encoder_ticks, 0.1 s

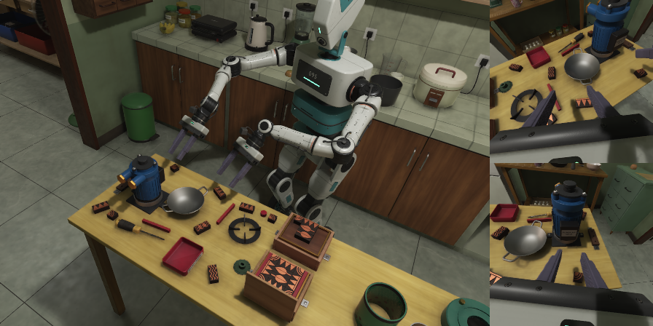R joints 79 26 -92 67 -132 39 48, 760 -140 125, 75 17 -64, 21 -98 -1, 47. L joints 71 26 -81 91 -149 72 70, 657 101 125, 71 1 -71, 1 -100 0, 78. Torso joints 356. Base. Camera 1228 921 1056, -48 -59 -65, -81 58 7
2949,2348,1001,2806,551,2494,2599,47,2857,2344,1125,3082,355,2872,2849,78,356,0,0,2048

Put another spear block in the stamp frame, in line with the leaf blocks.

2949,2346,1001,2805,549,2496,2601,47,2857,2348,1126,3084,356,2869,2848,78,356,0,0,2025
